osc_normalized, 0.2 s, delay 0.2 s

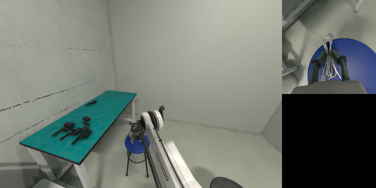R 917 128 476, 43 22 -88, 45 -89 0, 20. Base. Head -12 23. Camera 71 180 1359, 90 -19 -39, -21 -98 0

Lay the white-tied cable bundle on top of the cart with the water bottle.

[-0.090, -0.015, 0.285, 0.000, 0.000, 0.000, 1.00, 0.000, 0.000, 0.000, 0.000, 0.000]
